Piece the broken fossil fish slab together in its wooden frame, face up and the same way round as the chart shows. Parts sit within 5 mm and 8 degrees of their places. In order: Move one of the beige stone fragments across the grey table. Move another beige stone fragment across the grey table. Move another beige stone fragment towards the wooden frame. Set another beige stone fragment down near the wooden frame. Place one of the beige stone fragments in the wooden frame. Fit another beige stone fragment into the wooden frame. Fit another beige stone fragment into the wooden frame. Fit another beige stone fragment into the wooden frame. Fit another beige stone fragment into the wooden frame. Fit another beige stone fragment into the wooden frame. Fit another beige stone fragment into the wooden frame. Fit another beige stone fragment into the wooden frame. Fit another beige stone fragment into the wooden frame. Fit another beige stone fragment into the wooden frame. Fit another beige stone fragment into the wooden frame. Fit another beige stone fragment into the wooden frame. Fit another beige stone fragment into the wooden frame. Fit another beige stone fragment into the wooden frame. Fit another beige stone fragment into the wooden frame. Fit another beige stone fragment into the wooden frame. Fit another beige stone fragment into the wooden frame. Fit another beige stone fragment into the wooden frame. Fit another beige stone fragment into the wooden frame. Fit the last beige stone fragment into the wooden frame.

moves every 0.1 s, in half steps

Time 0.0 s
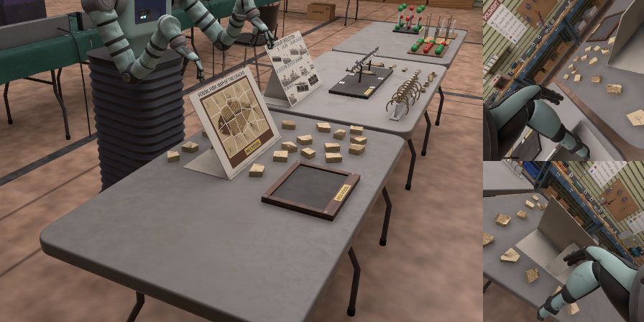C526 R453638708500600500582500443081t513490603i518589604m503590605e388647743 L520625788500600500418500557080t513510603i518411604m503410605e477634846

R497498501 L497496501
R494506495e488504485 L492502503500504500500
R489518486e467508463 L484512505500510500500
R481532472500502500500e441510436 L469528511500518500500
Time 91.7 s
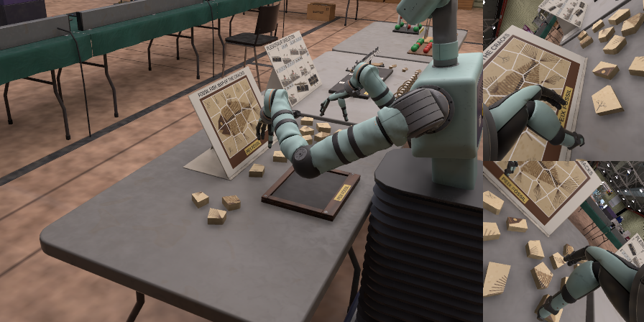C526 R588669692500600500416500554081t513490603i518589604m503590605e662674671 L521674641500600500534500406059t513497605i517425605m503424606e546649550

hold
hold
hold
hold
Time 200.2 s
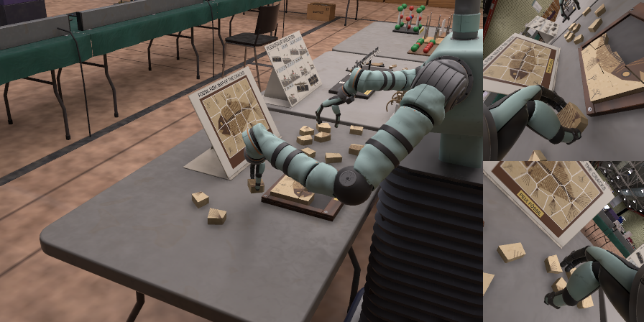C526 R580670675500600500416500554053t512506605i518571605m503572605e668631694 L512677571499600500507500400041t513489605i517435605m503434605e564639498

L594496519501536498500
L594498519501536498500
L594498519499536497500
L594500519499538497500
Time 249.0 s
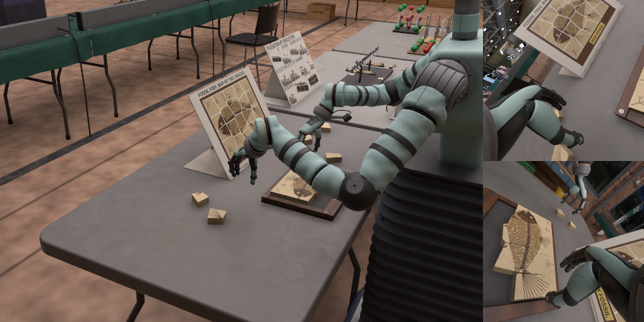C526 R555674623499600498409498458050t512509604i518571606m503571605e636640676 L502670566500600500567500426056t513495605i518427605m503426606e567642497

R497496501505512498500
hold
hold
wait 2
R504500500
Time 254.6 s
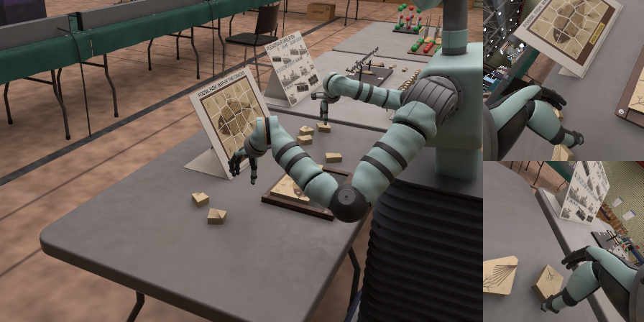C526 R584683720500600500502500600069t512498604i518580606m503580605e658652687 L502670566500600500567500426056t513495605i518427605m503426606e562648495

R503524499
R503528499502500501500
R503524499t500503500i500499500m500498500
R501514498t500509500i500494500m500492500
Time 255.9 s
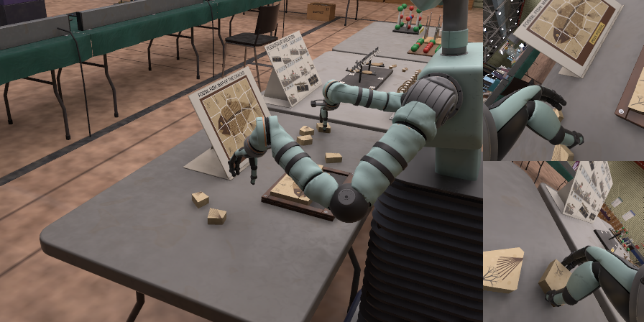C526 R585690720500600500502500600048t513510605i518570606m503571605e659653686 L502670566500600500567500426056t513495605i518427605m503426606e562648495

R501476498500498500500
R498464486500490500500
R495456466500482500500
R491454439500470500500
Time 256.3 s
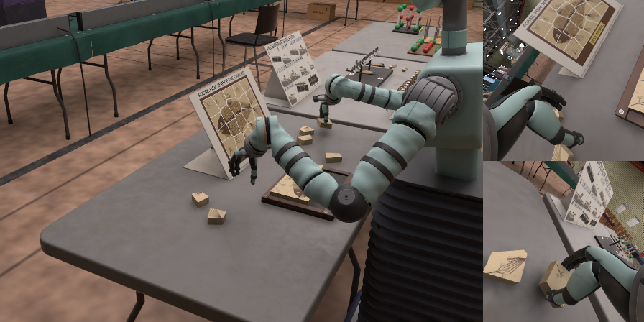C526 R584682715500600501492499600047t513510604i517569605m503571605e660652687 L502670566500600500567500426056t513495605i518427605m503426606e562649495

R488456415500458500500
R485468400498452499500e505502498
R483480394498452499500e501502498
R483488394498452499500e497504494
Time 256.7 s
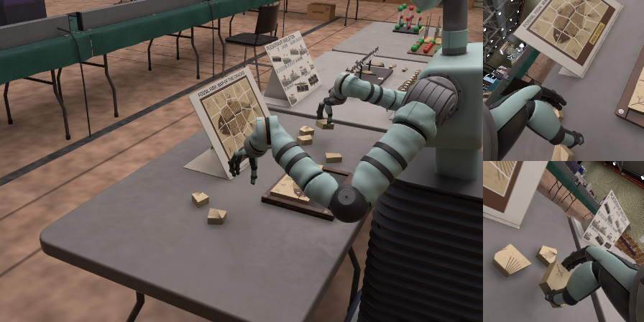C526 R581677696500600501462499592047t513510604i517569605m503571605e661653686 L503670566500600500567500426056t513495605i518427605m503426606e562649495

R482496391498450499500e493506492
R483498390497450501500t499518497i501491499e486506493
R483496390497450501500e481506493
R484496392498452499500e475506492
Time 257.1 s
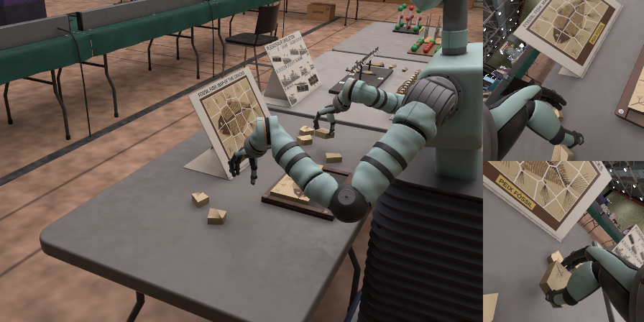C526 R577677672500600500430500572047t512510604i518569605m503571606e659655684 L502670566500600500567500426056t513495605i518427605m503426606e562649495

R484498392498452499500
R482498391497450501500
R482496391497450501500
R484496392497450501500
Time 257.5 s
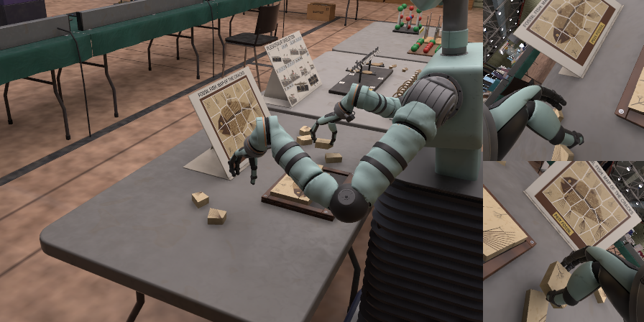C526 R572677646500600500407500537047t512511604i518569605m503571606e651656681 L502670566500600500567500426056t513495605i518427605m503426606e562648495

R483496390497450501500e450500483
R483496390499452502500e445498480
R484498392500452500500
R484498392498450499500t502517497
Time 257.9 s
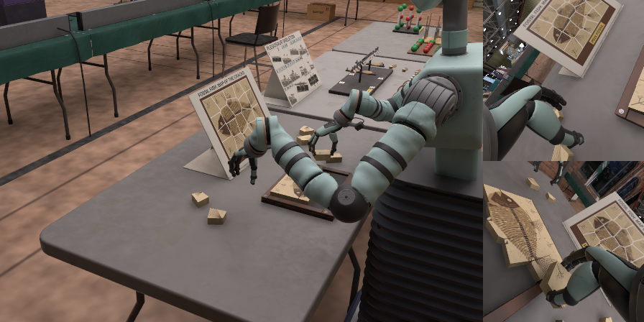C526 R568677622500600500400500501047t512511604i518569605m503571606e640657676 L502670566500600500567500426056t513495605i518427605m503426606e562649495

R484496392497450501500
R484496392497450501500
R484496392497450501500
R482496391497452501500
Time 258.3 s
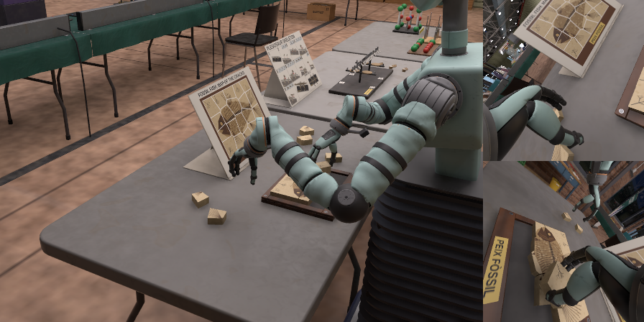C526 R564677598500600500407500464047t513510604i518569605m503570606e627655667 L502670566500600500567500426056t513495605i518427605m503426606e562649495

R482496391497452501500
R484498392497450501500
R485500395499450502500
R487504403499452502500
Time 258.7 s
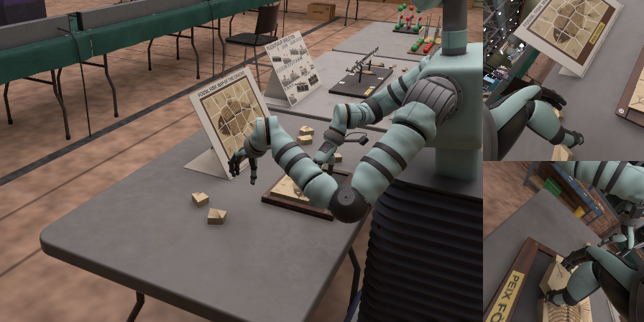C526 R560678575500600500426500433047t513510604i518569605m503570606e614650655 L502670566500600500567500426056t513495605i518427605m503426606e562649495

R489506418497454501500
R493504444497464501500
R497502471497476501500
R499500488497488501500
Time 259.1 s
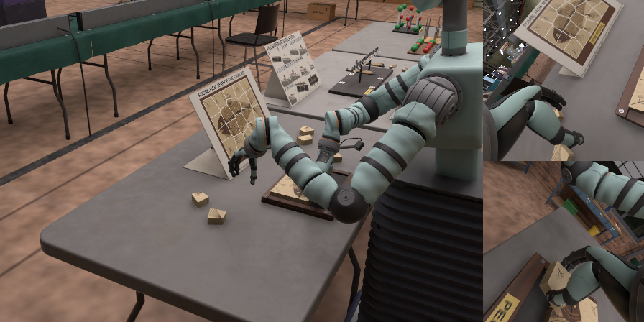C526 R558679564501600499444500417047t513510604i518569605m503570606e607646647 L502670566500600500567500426056t513495605i518427605m503426606e562649495

R501498498499496502500
hold
hold
R505496498506502510500
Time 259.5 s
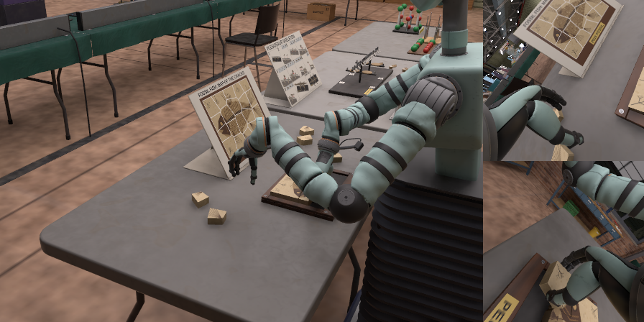C526 R558680564499600500444499417047t513510604i518569605m503570606e607646647 L502670566500600500567500426056t513495605i518427605m503426606e562649495

R509498496510502519500
R509500496
R505504498503500504500
R504510500
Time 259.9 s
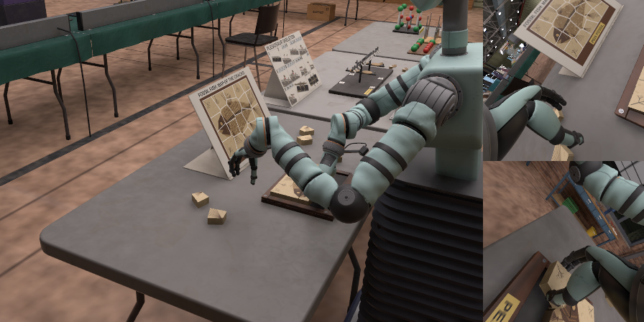C526 R559681563492600504444499417047t513510604i518569605m503570606e608647646 L502670566500600500567500426056t513495605i518427605m503426606e562649495

R504514502
R501512503
R498508504
R500504504
